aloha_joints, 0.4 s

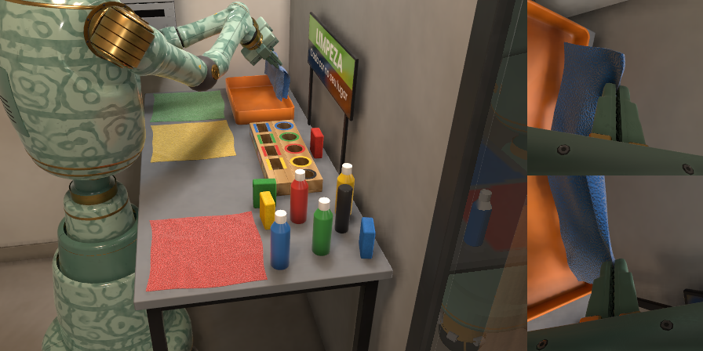R joints 57 -21 -32 54 140 84 124, 667 60 186, 70 -1 -71, 68 -30 67, 2. L joints 57 5 -23 61 21 -77 -64, 740 208 181, 72 13 -69, 69 -31 66, 2. Torso joints 348. Base. Camera -298 -1272 763, 48 70 -52, 82 -57 0
[0.988, 0.090, -0.402, 1.058, 0.367, -1.339, -1.111, 0.02, 0.989, -0.366, -0.559, 0.941, 2.443, 1.470, 2.158, 0.02, 0.348, 0.000, 0.000, 0.000]

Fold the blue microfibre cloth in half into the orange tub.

[1.002, 0.104, -0.433, 0.937, 0.322, -1.165, -1.127, 0.00, 1.030, -0.417, -0.528, 0.735, 2.442, 1.268, 2.279, 0.02, 0.348, 0.000, 0.000, 0.000]
